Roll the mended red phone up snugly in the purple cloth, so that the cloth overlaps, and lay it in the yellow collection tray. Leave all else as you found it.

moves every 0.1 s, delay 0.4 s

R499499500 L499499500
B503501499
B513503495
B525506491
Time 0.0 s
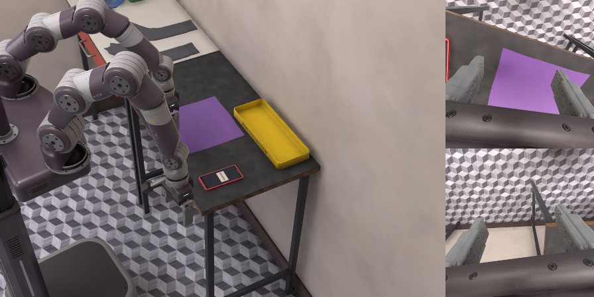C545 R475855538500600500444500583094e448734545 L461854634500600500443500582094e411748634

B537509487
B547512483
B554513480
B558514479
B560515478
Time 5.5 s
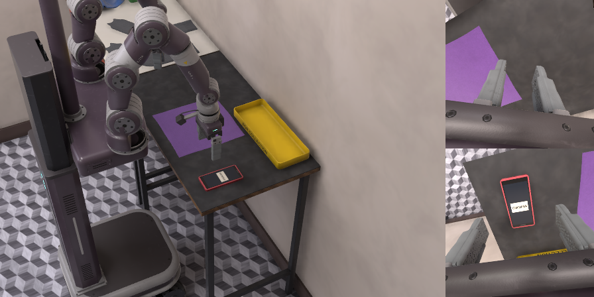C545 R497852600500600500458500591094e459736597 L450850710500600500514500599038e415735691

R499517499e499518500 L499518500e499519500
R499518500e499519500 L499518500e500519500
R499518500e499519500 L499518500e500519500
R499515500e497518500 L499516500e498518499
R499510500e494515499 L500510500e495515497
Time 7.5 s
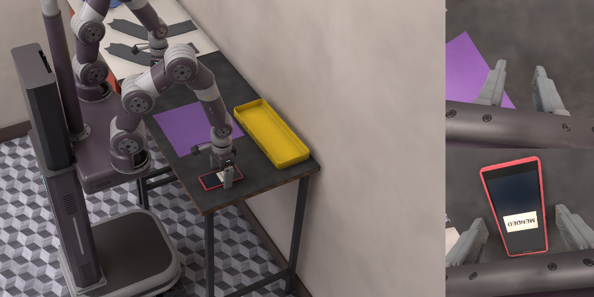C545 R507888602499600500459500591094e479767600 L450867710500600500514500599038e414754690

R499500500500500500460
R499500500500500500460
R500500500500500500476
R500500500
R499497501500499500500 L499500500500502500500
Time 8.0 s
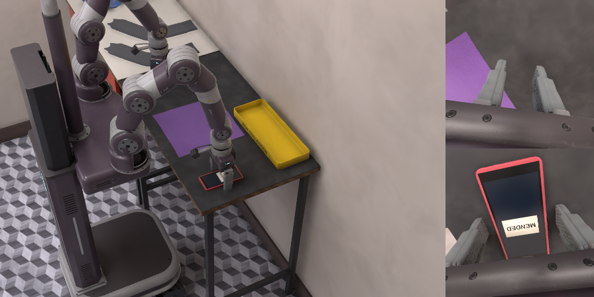C545 R506889602500600500459500591076e479767600 L450867710500600500514500599038e414754690

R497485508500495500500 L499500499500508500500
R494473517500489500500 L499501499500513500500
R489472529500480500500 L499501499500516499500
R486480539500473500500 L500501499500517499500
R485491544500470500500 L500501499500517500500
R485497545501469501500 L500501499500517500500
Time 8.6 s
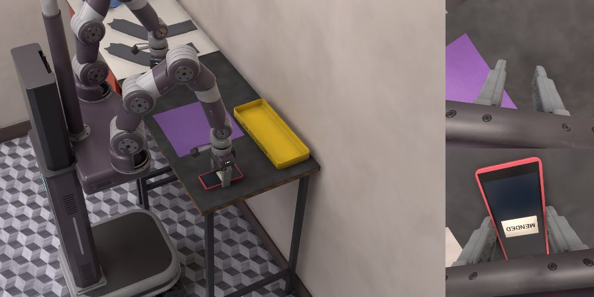C545 R506885605500600500454500589067e474764601 L450867710500600500521500598038e414754690

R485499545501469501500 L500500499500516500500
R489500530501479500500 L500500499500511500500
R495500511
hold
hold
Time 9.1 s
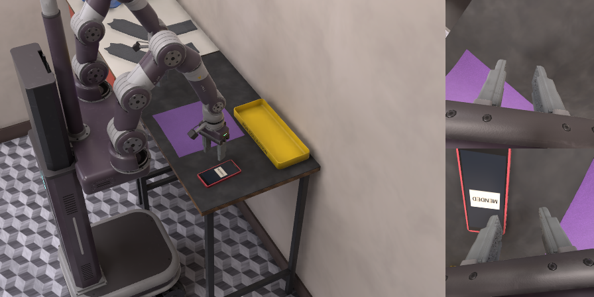C545 R499878626500600499416501555052e467761612 L450868709500600500551500586038e415754690

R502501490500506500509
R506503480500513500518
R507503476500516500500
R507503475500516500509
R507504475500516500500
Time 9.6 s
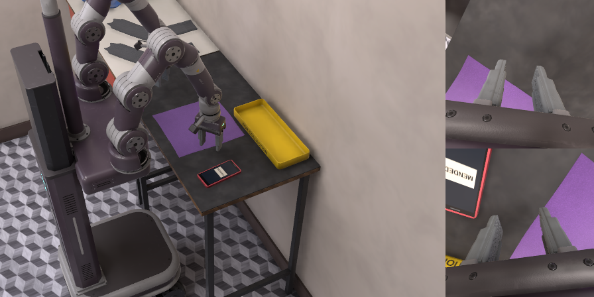C545 R498878631500600499411501545052e466761613 L451868709500600500556500583038e415754690

R507504475500517500509
R508503476500517500500
R507504476500516500506
R506509479500513500500
R504514484499510499500
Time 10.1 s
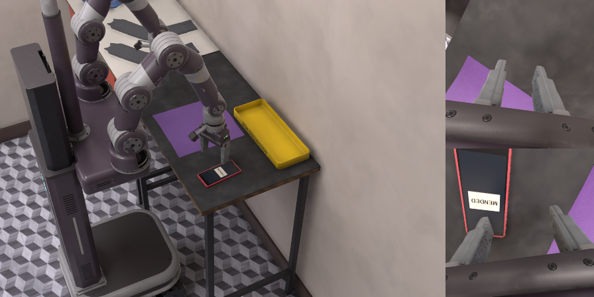C545 R502880618500600500428500569088e470762607 L451868709500600500556500583038e415754690

R502515492499505499500
R500514497
R499509500500500500500
R499502500
hold
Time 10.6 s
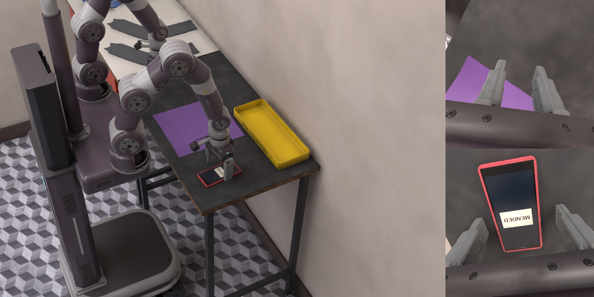C545 R505885608500600500447500585094e476766603 L451868709500600500556500583038e415754690

hold
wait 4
R499499500500500500460
R499499500500500500460
R499499500500500500477
hold
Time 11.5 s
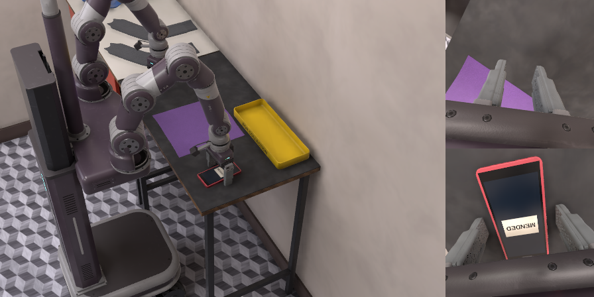C545 R505889608500600500447500585094e478767603 L451868709500600500556500583038e415754690

R497491503500498500500 L499499500500504500500
R495478509500494500500 L500500499500511500500
R493472520500487499500 L499500499500516500500
R489475532500479500500 L499500499500518500500
R486484539500474500500 L500500500500518500500
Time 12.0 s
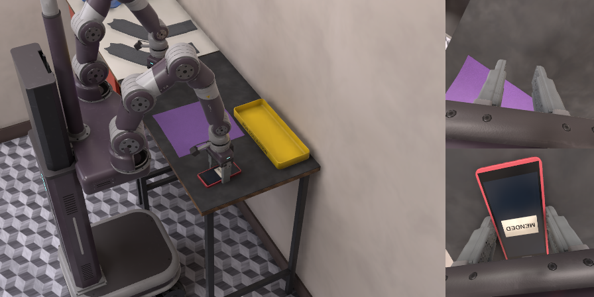C545 R505888608500600500447500585067e477766603 L451868709500600500557500582038e415754690

R486493542501471500500 L500501500500517500500
R485498543501470501500 L500501499500517500500
R485499543501470501500 L500500498500518500500
R485499543501471500500 L500500499500514500500
R485499544501471500500
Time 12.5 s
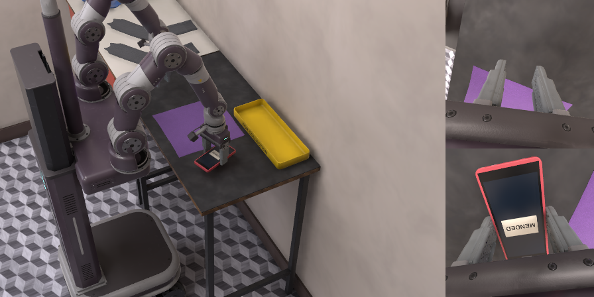C545 R500878622501600499422501562067e467761610 L451869709500600500579500562038e416754690

R485498543501471500500
R485499542501471501500
R485500543501470501500 L499499499
R485502543501471500500
R486508539501475500500
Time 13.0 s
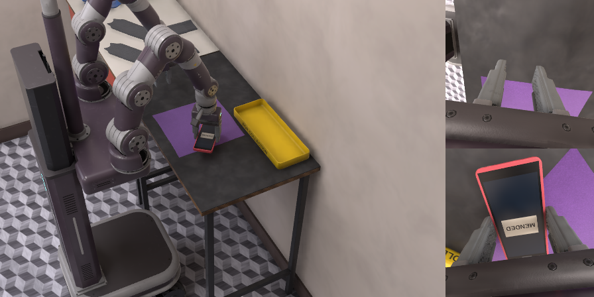C545 R493878645500600499401500513067e463763622 L451869709500600500590500543038e416755690

R489518531501482500500
R493523521502489500500
R496520510
R498512503501499500500
hold
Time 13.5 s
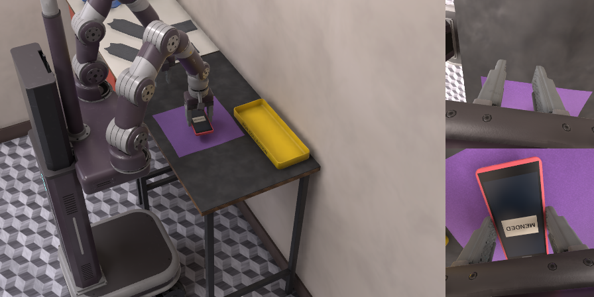C545 R486881667500600499407499463067e462769635 L451869709500600500590500543038e416754690

hold
hold
hold
hold
R501499499 L499498499
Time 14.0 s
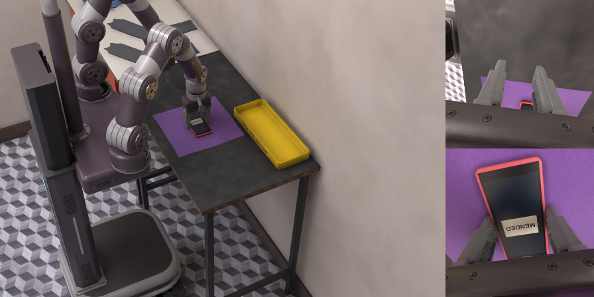C545 R485888672500600500410500457067e463773639 L451869709500600500590500543038e416754690

hold
R500499499
hold
hold
R499499499500500500519
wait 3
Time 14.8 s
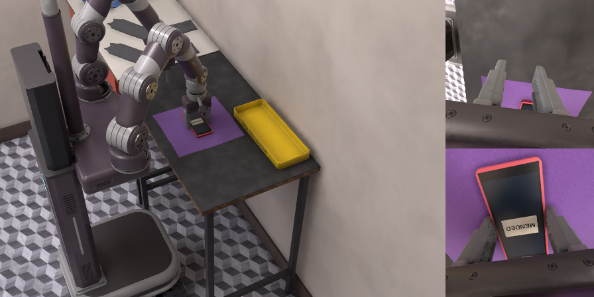C545 R485888671500600500410500457067e463773639 L451869709500600500590500543038e416754690

R499493499 L499501493
R499481498 L499504483
R494476490500500500484 L499506473500500499496
R485482476 L499508466
R478489466500500500480 L499509462
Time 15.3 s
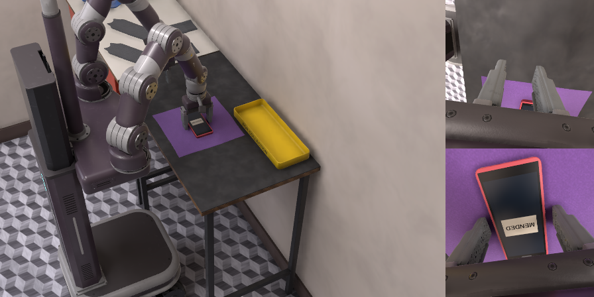C545 R485887671500600500410500457086e463773639 L451869708499600500590500543038e416754690

R475495462 L499510462
R475497461500500500484 L499510462499500500497
R475497461e492493486 L498510463e504506485
R477497465499500500492e488488482 L498508468e503505486
R481498472e488492483 L499506475e504503489
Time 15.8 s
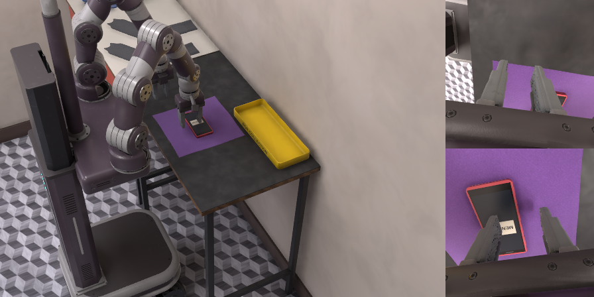C545 R477879659500600501410500457054e456763628 L451874690500600501590499543034e419755684

R488499482e493496489 L500504484e504502493
R494499492e497498496 L500501493e502501497
Re500499499 Le500500500
L499500500
hold
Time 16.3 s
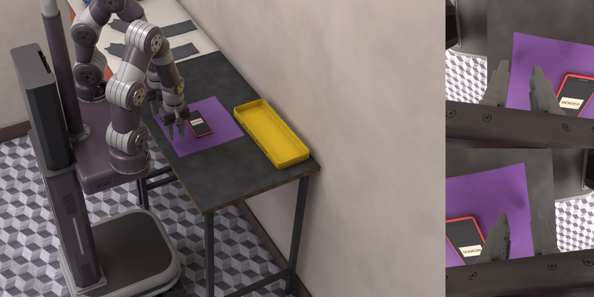C545 R466878643501600500410501457030e450758619 L450878676500600501590500543031e421758677

hold
R500508499500500500494 L499508499500500500493
R500517500 L499517499
R500520500 L500519500
R500519500 L500518500
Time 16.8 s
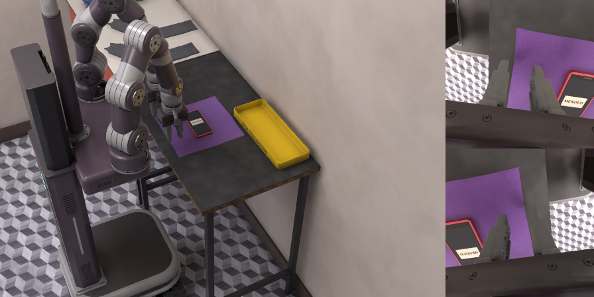C545 R466878643500600500410500457030e450758619 L450878675500600500590500543031e421758677

R500514500501499500500 L499513500
R499509500 L499508499
R499504500500500500500 L499504499
hold
hold
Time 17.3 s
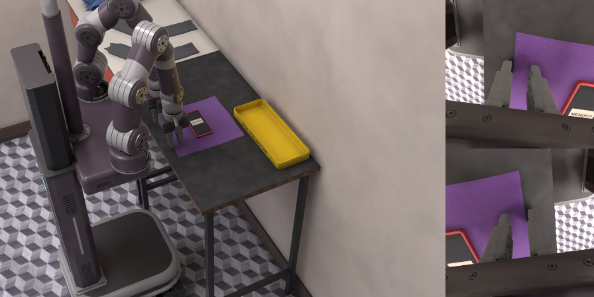C545 R466888643500600500410500457024e455764627 L450888675500600500590500543024e430763676

hold
R498502499500500501492 L498501499500500500492
R496502498500500501485 L496501499500500500485
R495502497 L495501498
R494502497500500500495 L495501498500500501495
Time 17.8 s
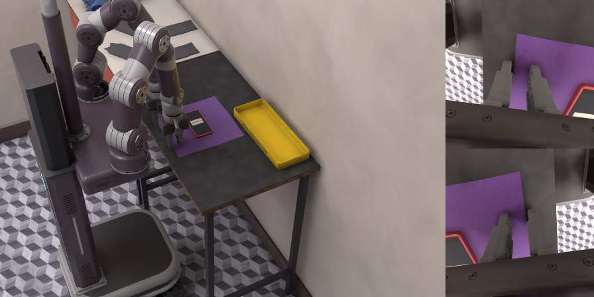C545 R466888643500600500410500457024e455764627 L450888675500600500590500543024e431764676

R494502496 L494501497
R495502497 L494501498
R496502498
L498501499
hold
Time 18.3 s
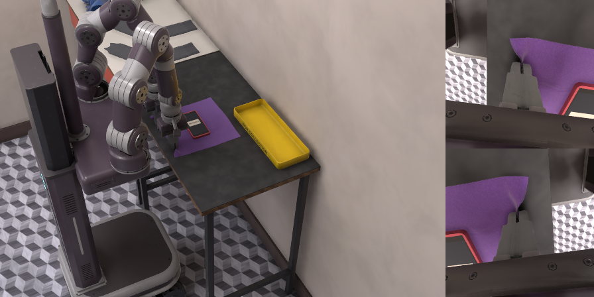C545 R464888642500600501410501456002e454764627 L448888674500600500590500543002e430764675

hold
R504489501 L504487503
R510476504 L511473506
R518471509 L520469509
R525474513 L527473513
R531480515 L533479516
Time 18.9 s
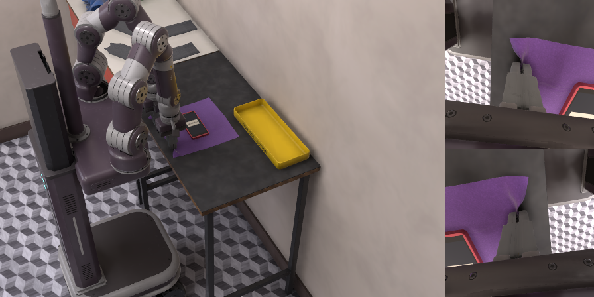C545 R464888642500600500410500456002e453763626 L447888674500600500590500543002e428762676

R534486517 L536486518
R534497517 L537497518
R533507517 L535508517
R528514514 L530515514
R523518511 L524519511
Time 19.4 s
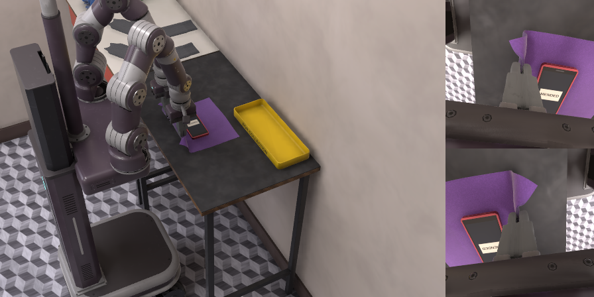C545 R476875648499600501410500457002e455759620 L461874680500600500590500543002e425758680

R516519508 L517520508
R511517506500500499514 L512518506501500499514
R505510503 L506511503
hold
hold
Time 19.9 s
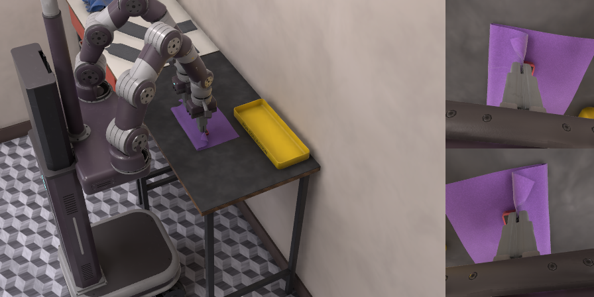C545 R492881655499600500410499457002e466767628 L478881688499600500590501543002e439767684

R499499500 L499499499
R500501503 L503500498
R501502507 L507502497
R505501511 L511502498
R511500513 L516500501
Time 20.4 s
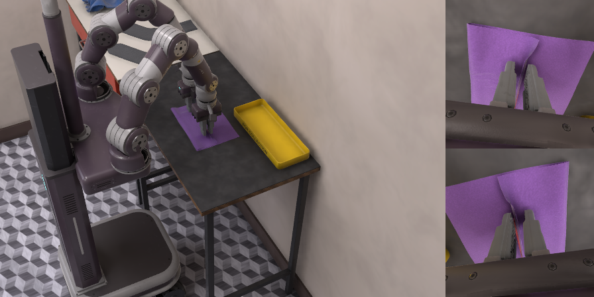C545 R494885656500600500410500457016e468769630 L480885689500600500590500543016e442769684

R515500511 L518499504
R517498509 L518497507
R516489504 L513490510
R516480501500500500509 L509482512500500499509
R521482504 L514483513
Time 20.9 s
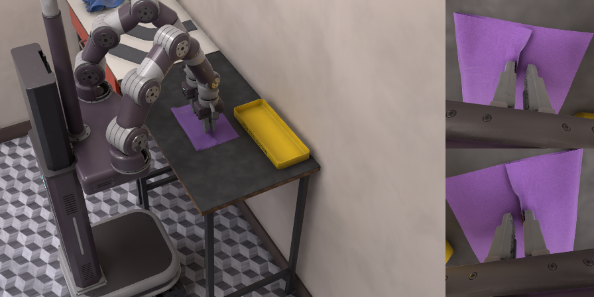C545 R498886661500600500410500456016e470772633 L486885689500600500590500543016e446772684

R527489509500500500514 L521488515500500500514
R527496510 L523494515
R522497509 L519497512
R512497504 L509498505
hold
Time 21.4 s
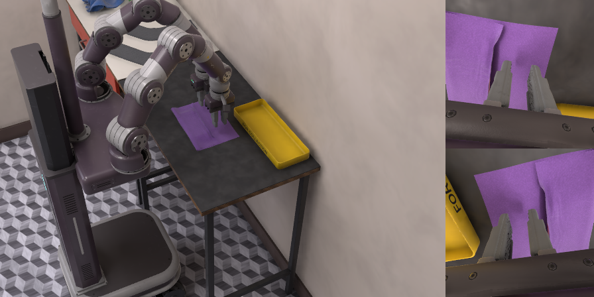C545 R508879664499600500410499457030e474773632 L494879695500600500590500543030e447773688

L499498499
hold
hold
hold
R497508499501501499494 L496508499500500500494
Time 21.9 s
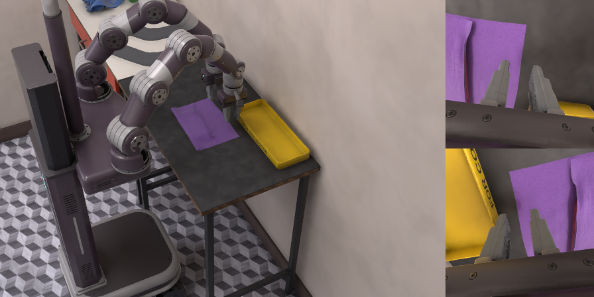C545 R517878667499600500410499457030e477775633 L501878699500600500590500543030e449775689

R495517499 L493516498
R496520499 L495520498
R498520499 L498520499
R499515500 L499516500
R500509500 L499511499
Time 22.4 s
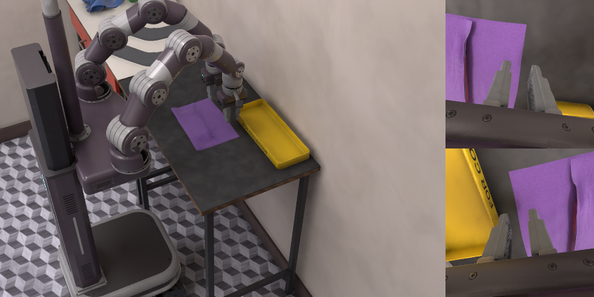C545 R516881667500600500410500457024e477777633 L500880699500600500590500543024e450776689

R499504499 L499504499
hold
hold
hold
R498502498500500500492 L497502499500500500492
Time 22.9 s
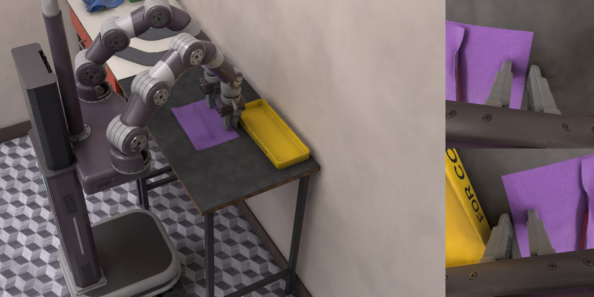C545 R515888667500600501410500457024e479780635 L500888699500600500590500543024e453780690

R496502498500500500485 L496502498500500500485
R495502498 L495502498
R495502497500500500495 L495502498501500500495
R495502497 L494502497
R495502497 L495502497500500500500
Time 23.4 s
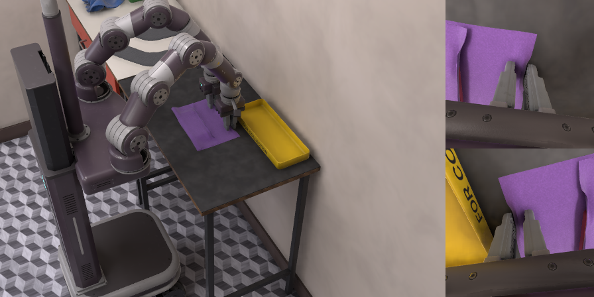C545 R515888666500600501410500457008e479780635 L499888699500600500590500543007e453780690

hold
L497503499
hold
hold
hold
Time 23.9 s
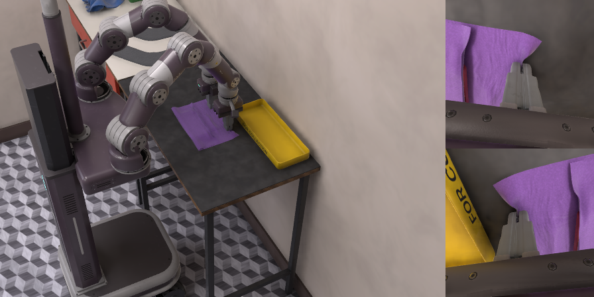C545 R513888666500600501410501457002e478779635 L497888698501600500590499543002e452779689

R494488496 L493490498
R488475493 L488477495
R480469490 L482470491
R473473487 L475474488
R468478484 L470480486
R466485483 L468487485
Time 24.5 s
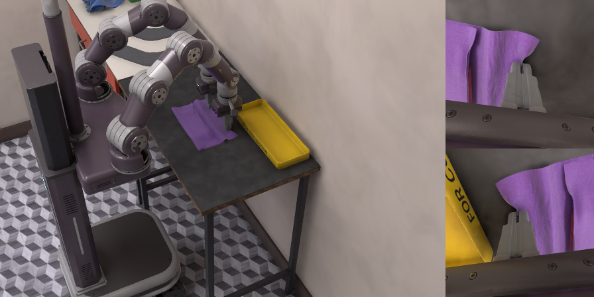C545 R511884665500600501410501457002e475775633 L495884697500600500590500543002e448775688

R465497482 L467497484
R465507482 L468506485
R470514485 L472513487
R476518488 L477517489
R482519491 L483517492
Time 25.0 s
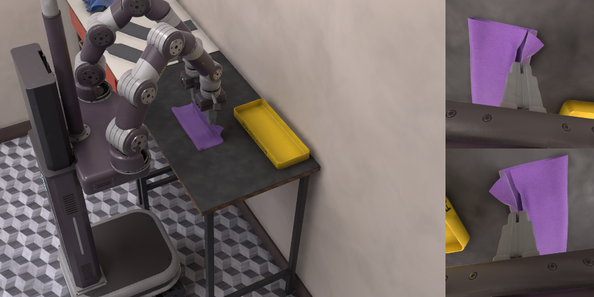C545 R494875657501600501410501457002e463764625 L480876689501600500590499543002e436764684

R487517493500500500514 L488515495500500500514
R493510496 L493509497
hold
hold
hold
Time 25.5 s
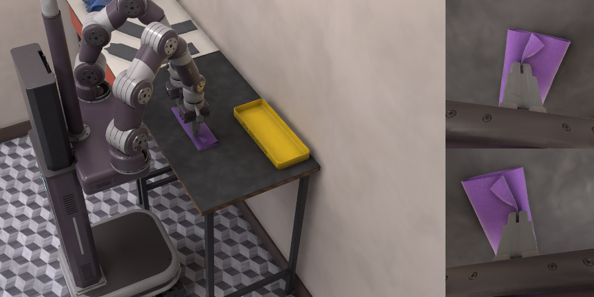C545 R483884651500600501410501457004e461765626 L469884684500600500590500543016e436765682

R496501501 L499501496
R493502503 L498502493
R487501501 L493501489
R482500498 L487500487
R480499495 L483499487
R481498491500500500503 L482497491500500500504
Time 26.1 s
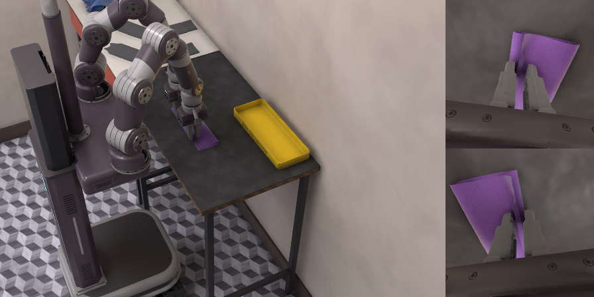C545 R481885651500600501409500458016e461765628 L468885683500600500590500543016e436766681

R488490491 L483487499
R495482494500500500519 L486478510500500500524
R502482507 L488478526
R507487520499500501521 L490482541500500501522
R510491528 L491485549
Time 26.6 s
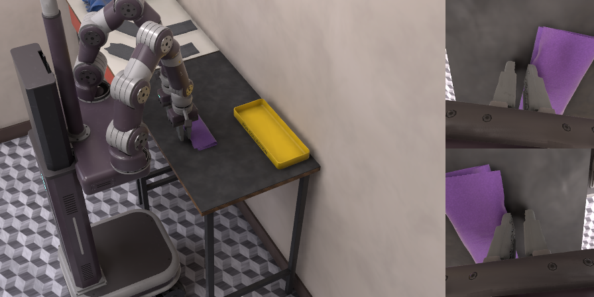C545 R472885649501600501410501457019e455763625 L461884678500600501590499543020e430763678

R511494529500500500521 L492486550500500500521
R512494529 L492486550
R511494528501500500514 L492486547501500501511
R509494524 L493489540
R507495520 L495491531
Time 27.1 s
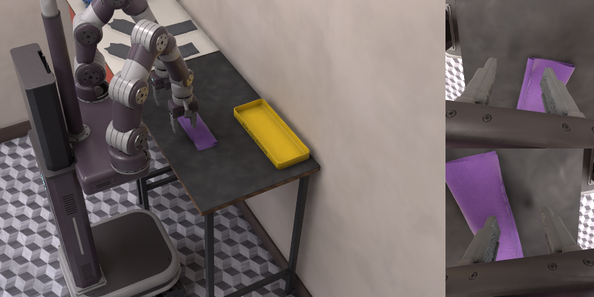C545 R476877657500600500410500457074e455762627 L455874696500600500590500543076e420757687

R504497511 L496495517
hold
R500499499
hold
R500501499
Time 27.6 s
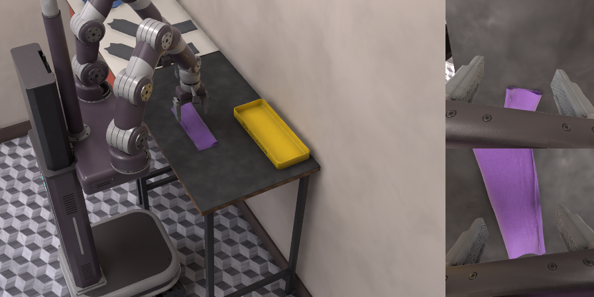C545 R481875670500600500409500457094e457765632 L452869717500600499590500543094e416757694

R500510498499500500500
R499520497
R499522497
R500520498
R500517499
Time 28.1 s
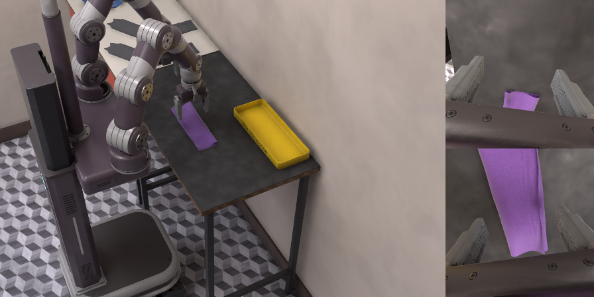C545 R481876670500600501409500458094e457766633 L452869718500600500590500543094e416757694

R499515499
R499508499
R499503499
hold
hold
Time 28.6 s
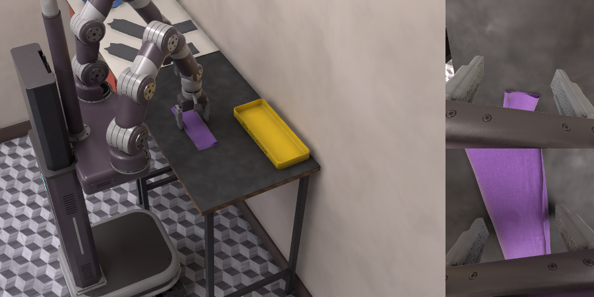C545 R481887670500600500409500457094e461772638 L452869718500600500590500543094e416757694

R500499499500500500460 L500499499
R500499499500500500460
R499499499500500500464
R499499499
R500496499
